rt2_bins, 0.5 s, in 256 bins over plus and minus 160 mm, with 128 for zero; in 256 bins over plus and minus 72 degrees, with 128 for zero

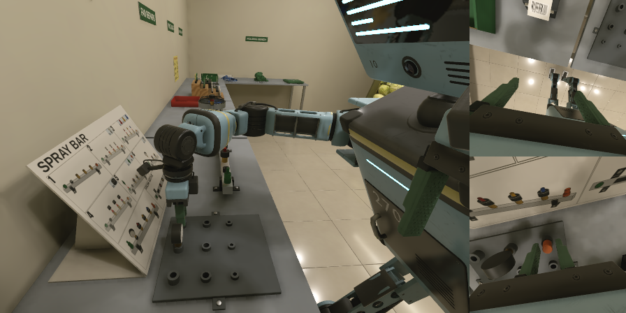R 595 -142 900, -1 -1 -100, 1 -100 1, 31. L 316 245 1147, 0 0 -100, 0 -100 0, 110. Base. Camera 521 351 1303, -11 -90 -42, -99 10 4

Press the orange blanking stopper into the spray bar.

0 128 128 128 128 127 128 254 128 128 128 128 128 128 0 128 128 128
